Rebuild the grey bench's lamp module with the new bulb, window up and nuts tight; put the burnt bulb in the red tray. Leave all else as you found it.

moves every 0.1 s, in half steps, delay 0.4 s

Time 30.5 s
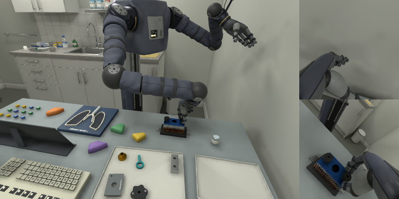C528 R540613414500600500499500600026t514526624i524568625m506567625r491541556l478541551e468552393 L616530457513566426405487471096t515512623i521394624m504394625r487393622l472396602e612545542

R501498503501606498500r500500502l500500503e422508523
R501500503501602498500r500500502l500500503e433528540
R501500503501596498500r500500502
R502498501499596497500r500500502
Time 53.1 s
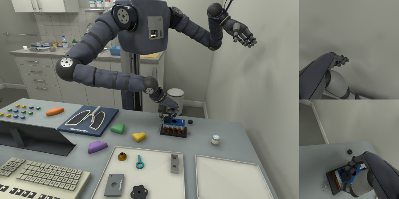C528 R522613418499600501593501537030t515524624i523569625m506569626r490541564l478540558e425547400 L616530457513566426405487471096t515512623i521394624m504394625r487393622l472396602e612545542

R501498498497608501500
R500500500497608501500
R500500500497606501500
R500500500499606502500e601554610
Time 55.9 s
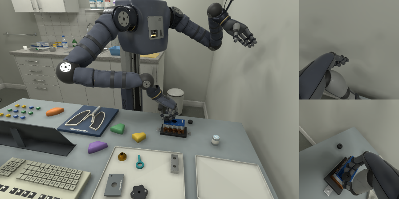C528 R522613418499600500599501514018t515530624i524563625m506563625r490542556l478542551e420552408 L616530457513566426405487471096t515512623i521394624m504394625r487393622l472396602e611545542

R500500500500396500500
R500500500500400500500t500506499i499496499m500496499
R500500500502420501500t500501500i500499500m500499500
R500500500500448500500t500499500i500502500m500501500
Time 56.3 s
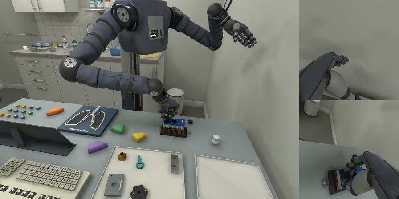C528 R522613418500600499570501572018t515530624i524563626m506563625r490543556l478542551e429547398 L616530458513566426405487471096t515512623i521394624m504394625r487393622l472396602e611545542

R498500499500476500500t500498500i500503500m500503500
R498500499t500497500i500504500m500505500
Rt500497500
Rt500499500m500503500
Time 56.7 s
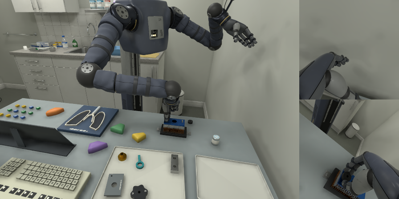C528 R522613418500600500511500599020t515528624i524564626m506563625r490543556l478542551e445551395 L616530457513566426405487471096t515512623i521394624m504394625r487393622l472396602e612545542

Rt500499500i500502500r500499502l500499501
R502500501500520500500r500498506l501498505
R502498501500562500500i499501500r500498504l500498504
R497498501500592500500r500499507l501498506
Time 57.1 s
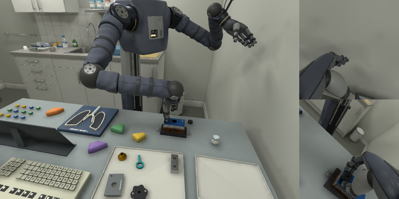C528 R521613418500600500505500600027t515525624i524568626m506568625r490543556l478542551e447552394 L616530457513566426405487471096t515512623i521394624m504394625r487393622l472396602e612545542

R496498501498604499500t500499500r500499505
R498498499498602499500m501501500r500499505l501500504
R500498500501594498500r500500502l500500502
R502498501501586498500r500500501
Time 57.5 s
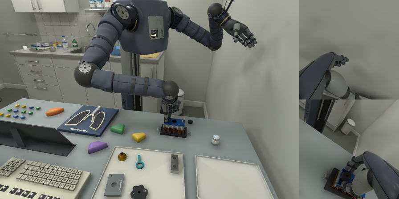C528 R522613418500600500535500594029t515525624i524569626m506569625r490541560l478540555e442551395 L616530457513566426405487471096t515512623i521394624m504394625r487393622l472396602e611545542

R502500501501584498500
R501500503499584497500e466534547
R501500503498588499500
R502498501498596499500
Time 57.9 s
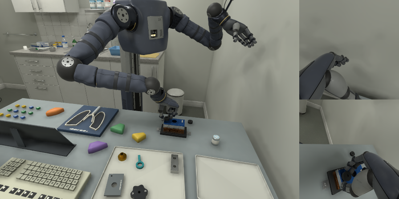C528 R521613418499600500584501554030t515524624i524569626m506569625r490540566l479539559e427546399 L616530457513566426405487472096t515512623i521394624m504394625r487393622l472396602e611545542

R501498498498604499500
R501498498498606499500
R500500500497606501500
R500500500499608502500
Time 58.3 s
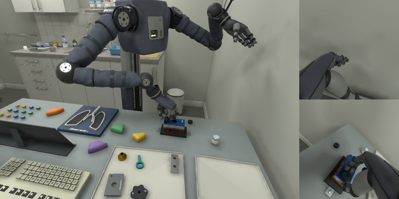C528 R522614418499600501600501494030t515524624i524569626m507570625r490540566l478539559e419553408 L616530457513567426405487471096t515512623i521394624m504394625r487393622l472396602e612545542

R500500500499608502500
R500500500499606504500
R500500500499604504500t500504501i500493500m500494500e615542588
R501502503499606502500t500504501
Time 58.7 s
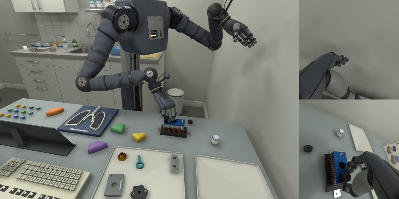C528 R522613418501600501567500426030t515524624i523569626m507570625r490540566l478539559e424574433 L616530457513566426405487471096t515512623i521394624m504394625r487393622l472396602e612545542

R501502503499586502500t500505500i500493500m500494500
R501500503499544502500t500503499i500498499m500499499
Rt501507498i500496499m499498499r500500499
Rt502512497i499493498m499495498r500500497l501501498
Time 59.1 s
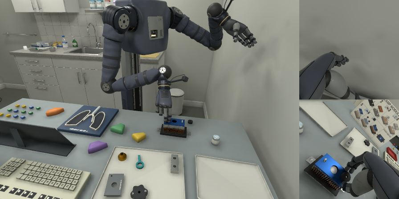C528 R521613417501600500485500401026t515526625i524566626m507567626r490540566l478539559e445587456 L616530458513566426405487471096t515512623i521394624m504394625r487393622l472396602e612545542

Rt502515496i499492498m499494498
R500500500500480500500t502515496m500495498r500500497l501501497e479498482
R501500498500436500500t502516495i498492497m500495498r500500497
R499500497500402500500t502515496l500500498
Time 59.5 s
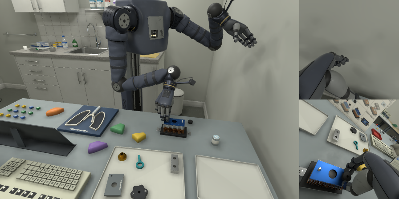C528 R522614418500600500457500410021t514528624i524563626m506564625r490540565l478539559e458589464 L616530457513566426405487471096t515512623i521394624m504394625r487393622l472396602e612545542

R498498499500390500500r500500497l500500498e382466413
R500498500500388500500l500500498
R500500500502388501500e396430382
R500500500503388499500i499491498r500501497l500501498
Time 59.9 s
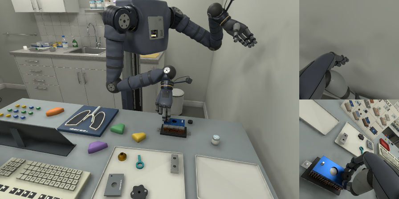C528 R522614418500600500487500401019t514529624i524562626m506562624r490540562l479540556e451588460 L616530458513566426405487471096t515512623i521394624m504394625r487393622l472396602e612545542

R500498500501388498500
R501500503501390498500
R501500503503394499500t500515496i499490497r500501499l500501498
R499500502504400499500
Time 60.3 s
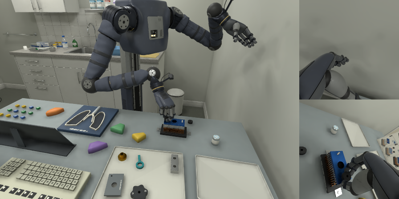C528 R522614418499600500564500423018t516529624i523563625m506562624r490540559l479540554e428578439 L616530457513566426405487472096t515512623i521394624m504394625r487393622l472396602e612545542

R499500502502408501500
R498500499502414501500t502515496r500501499
R498500499503414499500
R498500499503412499500
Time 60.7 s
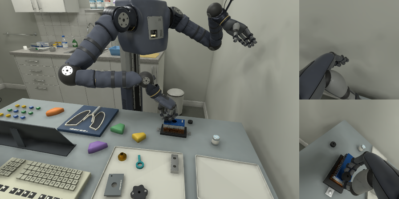C528 R522614418499600499600501493018t514529624i524563626m506562625r490541557l478541552e419556412 L616530457513566426405487471096t515512623i521394624m504394625r487393622l472396602e612545542

R498500499500408500500
R499500502500400500500
R499500502502398501500t501510498i499493498m500496499
R500500500502414501500t500503500i500498500m500499500
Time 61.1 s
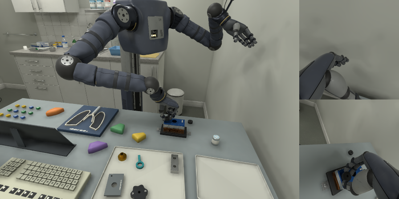C528 R522614418500600500583501556018t514529624i524563626m506562625r490542556l478542551e426545398 L616530458513566426405487471096t515512623i521394624m504394625r487393622l472396602e612545542

R500500500500438500500t500499500i500501500m500501500
R498500499500468500500t500498500i500503500m500503500
Rt500497500i500503500m500504500
Rt500496500i500505500m500505500r500500501
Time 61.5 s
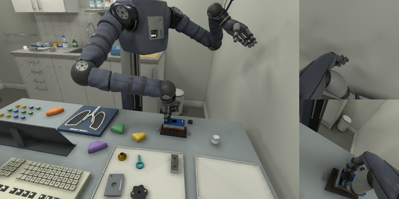C528 R522613418500600500534500594019t514529624i524563626m506563625r490542556l478542551e440549394 L616530457513566426405487471096t515512623i521394624m504394625r487393622l472396602e612545542

Rr500498503l500499501
Rt501499499i499503499r500498506l501498505
R501498503498510499500r500499504l500498504
R501498503497548501500r500500503l501499506
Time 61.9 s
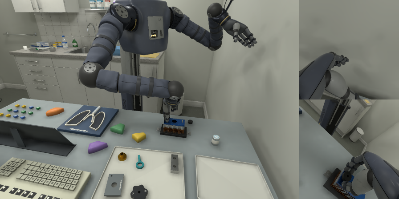C528 R521613418500600501505499600025t514526625i524566626m506566625r490542556l478542551e447551394 L616530457513566426405487471096t515512623i521394624m504394625r487393622l472396602e612545542

R498498499499586502500r500500502e428476506
R496498499501602498500l501500504
R498498499501604498500r500500502l500500502
R499498502501596498500r500500502e432484523
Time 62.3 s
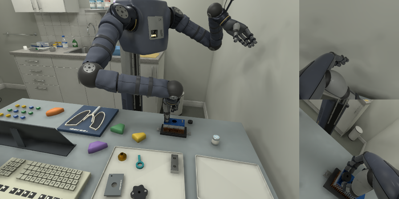C528 R522613418500600500513500599030t515525624i524570625m506569625r490541561l478540555e447551394 L616530457513566426405487471096t515512623i521394624m504394625r487393622l472396602e612545542

R503498503501588498500r500500502e443506535
R504500501499584497500r500500502
R502500501498584499500e462532548
R499498502500586500500
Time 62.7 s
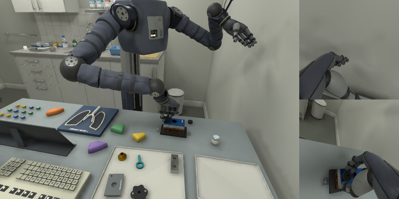C528 R521613417499600500576501565030t515525624i523570625m506569625r490540563l479539559e431546396 L616530457513566426405487472096t515512623i521394624m504394625r487393622l472396602e612545542

R499500502500594500500
R503498499498602499500
R503498499496608499500
R501498498498608499500
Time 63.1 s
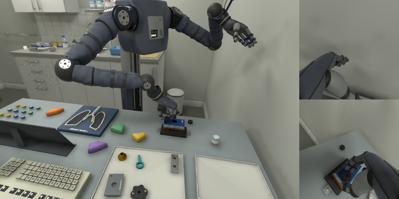C528 R522613418499600500600501508030t515525624i523570625m506569625r490540566l479539559e421549404 L616530457513566426405487471096t515512623i521394624m504394625r487393622l472396602e611545542

R500500500497608501500
R500500500497606501500
R500500500499606502500
R500500500499606502500t500503500i500496500m500496500e617548595
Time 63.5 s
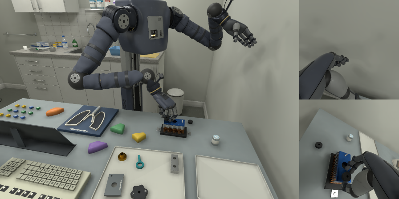C528 R522613418500600501578500437030t515525624i523570625m506569625r490540566l479539559e420567425 L616530457513567426405487471096t515512623i521394624m504394625r487393622l472396602e611545542

R502500501499606502500t500509500i500490500
R501502503499596502500i500496500m500496500
R501500503499558502500t501498500i500495500m500496500
R500500500499522502500i500500499m500496500
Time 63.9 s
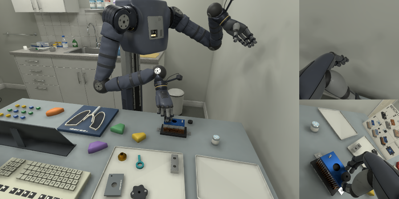C528 R521613417501600501521501402030t515525624i523570625m506569625r490540566l479539559e438584452 L616530458513566426405487471096t515512623i521394624m504394625r487393622l472396602e612545542

Rt501504499i500497499m500499499
Rt501511498i499496499m500497498r500500498l500500499
Rt501517497i499494499m500496498r500500497l501500497
R502500501499488502500t501515496i499493498m500495498e486498486
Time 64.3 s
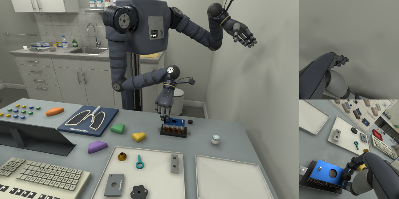C528 R522613418501600500457500410022t515527624i524564626m506565625r490540566l479539559e458589465 L616530458513566426405487471096t515512623i521394624m504394625r487393622l472396602e612545542

R501500498500450500500i499492498r500500497
R499500497500410500500m500494498r500500497l500500498e398486440
R499500497500392500500l500500498
R498500499501388498500r500500497l500500498e380456402
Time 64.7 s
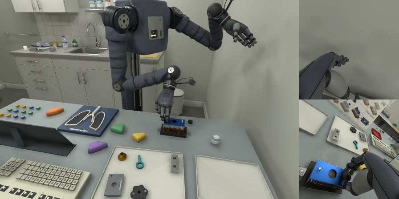C528 R522613418500600500457500410019t516529624i524563625m506564625r490540563l479540557e459589465 L616530458513566426405487471096t515512623i521394624m504394625r487393622l472396602e612545542

R500500500501388498500t500514496l500501498
R500500500500388500500r500501497l500501498
R500500500502388501500e426400363
R500500500503388499500l500501498
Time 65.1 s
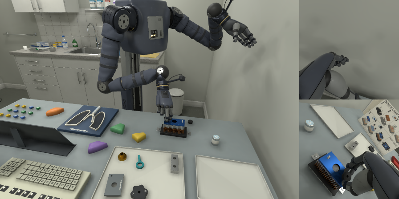C528 R522613418499600500521500402018t516529624i524562625m506563624r491540560l479540555e441586454 L616530458513566426405487472096t515512623i521394624m504394625r487393622l472396602e611545542

R499500502503392499500r499501499
R499500502503398499500
R500500500503406499500
R498500499503412499500r500501499
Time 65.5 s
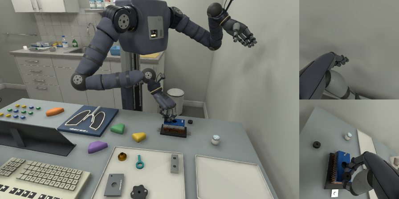C528 R522613418499600499587501450018t515529624i524562625m506563625r491541558l479541553e422570428 L616530457513566426405487471096t515512623i521394624m504394625r487393622l472396602e612545542

R499500497502414501500
R501500498502414501500
R500500500503410499500
R500500500503402499500
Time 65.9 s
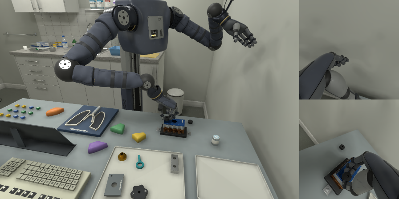C528 R522613418499600499598501522018t515529624i524562625m506563625r490542557l478541551e421549404 L616530457513566426405487471096t515512623i521394624m504394625r487393622l472396602e611545542

R500500500502394501500t501511497i499494498m500495498
R500500500500408500500t500505499i499497499m500498499
R500500500500430500500t500499500i500501500m500501500
R500500500500460500500t500498500i500502500m500502500
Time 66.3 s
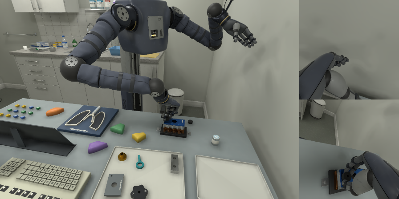C528 R522613418500600499571501571018t515530624i524562625m506564625r490542556l478541551e431546396 L616530458513566426405487471096t515512623i521394624m504394625r487393622l472396602e611545542

Rt500497500i500503500m500503500
Rt499497500i500504500m500504500
R500500500499500502500i500503500m500503500
Ri500503500r500500503l500499502
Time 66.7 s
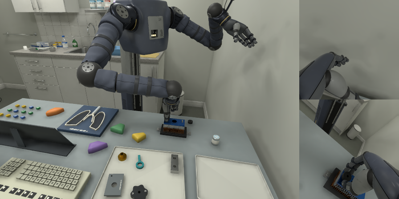C528 R522613418500600500508500600021t516528624i524564625m506564625r490542556l478541551e446550394 L616530457513566426405487471096t515512623i521394624m504394625r487393622l472396602e611545542

Ri500502500r500499504l500498505
R500500500500504500500r500497504
R500498500500536500500r500499505
R500498500500576500500m500501501l501500502
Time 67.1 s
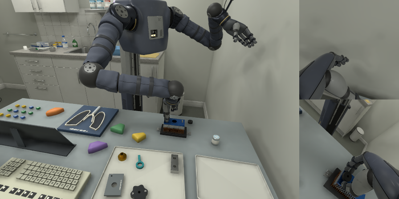C528 R521613418500600500505500600027t515525624i524567625m506568625r490542556l478541551e448551394 L616530457513566426405487471096t515512623i521394624m504394625r487393622l472396602e611545542

R497498501500598500500r500500504
R497498501501604498500r500500502l501500502
R499498502499604497500r500500502l500500502
R501498503499598497500e434502536
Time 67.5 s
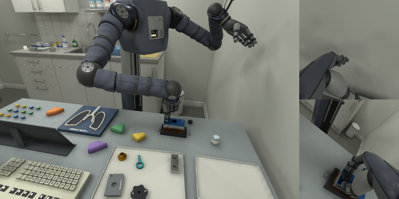C528 R522613418499600500524500597029t515525624i524569625m506569625r490540562l478539556e445550394 L616530457513566426405487471096t515512623i521394624m504394625r487393622l472396602e611545542

R503498503501596498500r500500501e440542566
R501500503501596498500l500500501e451562582
R500500500498598499500
R500498500498602499500e487590614
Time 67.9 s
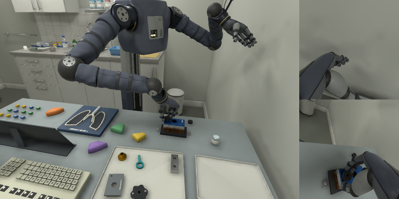C528 R521613418499600500579501561030t515525624i524569625m506570626r490541565l479539558e428546397 L616530457513566426405487472096t515512623i521394624m504394625r487393622l472396602e611545542

R501498498498606499500
R501500498497608501500
R500500500497608501500
R500500500497606501500
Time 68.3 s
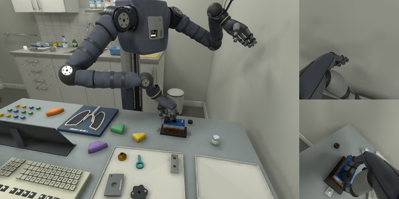C528 R522613418499600501600501495030t515525624i524569625m506570626r490541566l478539559e419557413 L616530457513566426405487471096t515512623i521394624m504394625r487393622l472396602e612545542

R500500500499606502500e601558617
R499500502499606502500e604540565
R502500501499606502500t500504500i500495500m500494500e607530538
R503500499499606502500
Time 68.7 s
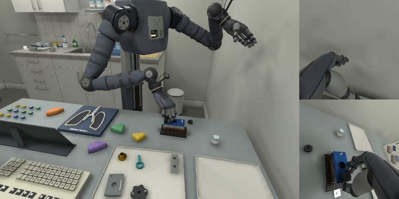C528 R522613418501600501567500426030t515525624i524569625m506570626r490541566l478539560e425578443 L616530457513566426405487471096t515512623i521394624m504394625r487393622l472396602e612545542

R502500501499586502500t500504500i500495500m500494500
R501500503499544502500t500499500i500495500m500495500
R501500503499514502500t501504499i499498499m500498499
Rt501509498i499496499m500496498r500500498l501500498
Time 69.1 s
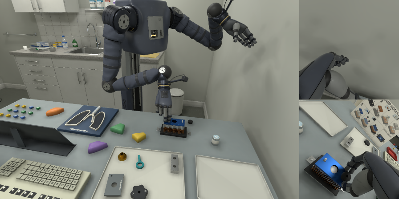C528 R521613418501600500485501401026t515526624i524567626m506567626r490541566l478539560e446587460 L616530457513567426405487471096t515512623i521394624m504394625r487393622l472396602e612545542

R499500502t502514496i499494497m500494496r500500497
R500498500500478500500t501511497i499495498m500495497l501500497e474498482
R500498500500434500500t501511497i499494498m500495498r500500497
R501498498500402500500i499493499r500500497l501500498e388484432
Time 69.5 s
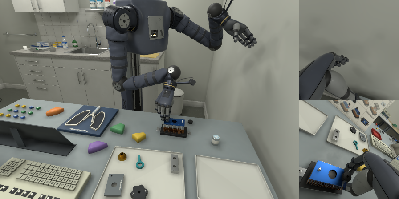C528 R522613418500600500456500410021t515527624i524564625m506563626r490541566l478539560e459589467 L616530458513566426405487471096t515512623i521394624m504394625r487393622l472396602e612545542

R498498499500390500500m500494498l501500498
R498498499501390498500t501512497i499493498r500500497l500500498e384454397
R500500500501390498500t500513497i499492498l500500498
R502500501500388500500r500501497l500500498
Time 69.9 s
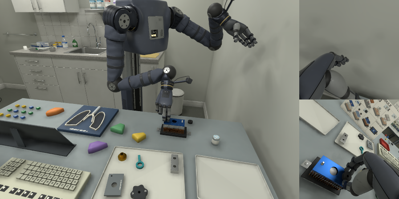C528 R522614418500600500487500401019t515529624i524564625m506563625r490540562l479539556e452588463 L616530458513566426405487471096t515512623i521394624m504394625r487393622l472396602e612545542

R499498502502388501500l500501498
R499500502503390499500
R501500503503392499500r499501498l500501499
R499500502503398499500
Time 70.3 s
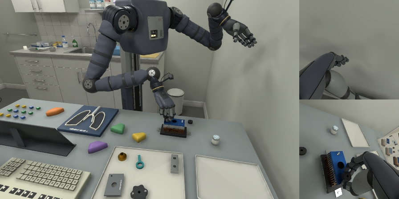C528 R522614418500600500556500417018t516529624i524563625m506562625r490540559l479539554e428579442 L616530457513566426405487471096t515512623i521394624m504394625r487393622l472396602e612545542

R500500500503406499500
R500500500503414499500m500493498r500502499l500501499
R498500499502414501500
R498500499502410501500
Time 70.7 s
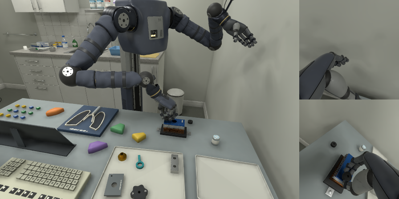C528 R522613418499600499600501495018t514530624i525563626m506563625r490542557l479541552e419558413 L616530457513566426405487471096t515512623i521394624m504394625r487393622l472396602e612545542

R500500500502404501500
R500500500502396501500
R500500500501400498500t500507498i499496498m500496498
R500500500501418498500t500501500i500499500m500499500
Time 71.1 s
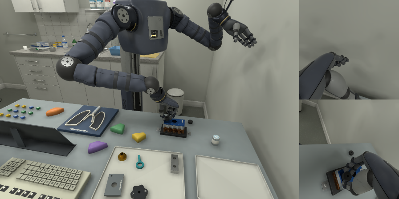C528 R522613418499600499582501557018t515530624i525563626m506563625r490543556l478542551e426546399 L616530458513566426405487471096t515512623i521394624m504394625r487393622l472396602e612545542

R500500500500444500500t500499500i500501500m500501500
R500498500499474502500t500498500i500503500m500503500
Rt499497500i500504500m500504500
R500500500500500500500t500496500i500506500m500506500r500499501l500499501
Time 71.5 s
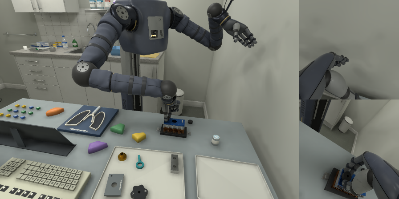C528 R522613418501600500523500597018t515529624i525563625m506562625r490543556l478542551e441550395 L616530457513567426405487471096t515512623i521394624m504394625r487393622l472396602e612545542

Rt500497500i499504500r500499502
R500500500t500499500m501503500r500498506l501498505
R500500500500516500500r500499504l501499504
R500498500500556500500r500498506
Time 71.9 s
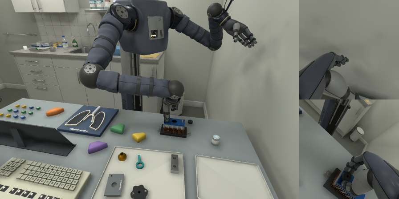C528 R522613418500600500505500600024t515527624i525566626m506565625r490543556l478542551e447552394 L616530457513566426405487471096t515512623i521394624m504394625r487393622l472396602e612545542

R498498499500588500500r500499505l500499504e425476509
R497498501500600500500
R497500501498602499500
R499500502499600497500r500500501e430484524
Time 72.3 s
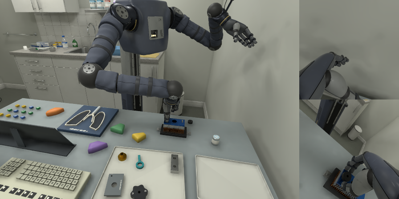C528 R522613418500600500515500599030t515524624i524570626m506570626r490541561l479540555e446552394 L616530457513566426405487471096t515512623i521394624m504394625r487393622l472396602e612545542

R503498503501598498500l501500501e436518547
R501498503501596498500e445548570
R499498502498594499500
R500498500498598499500e476576598
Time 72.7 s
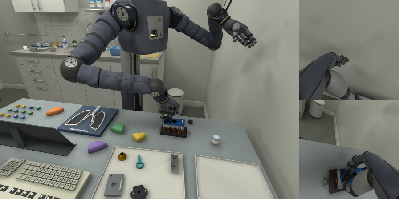C528 R521613418499600499578501563030t515525624i524570626m507570626r490540565l478539559e430547397 L616530457513566426405487472096t515512623i521394624m504394625r487393622l472396602e611545542

R503498499498602499500
R501500498498604499500
R501500498498604499500
R500500500497604501500
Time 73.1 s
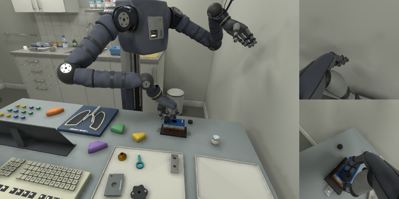C528 R522613418499600500600501498030t515525624i524570626m507570626r490540566l479539560e419554409 L616530457513566426405487471096t515512623i521394624m504394625r487393622l472396602e612545542

R500500500499604502500
R500500500499604502500e602558613
R499500502499604502500t500504500i500495500m500495500e605540569
R499500502499604502500t500505500i500494500m500494500e610528550
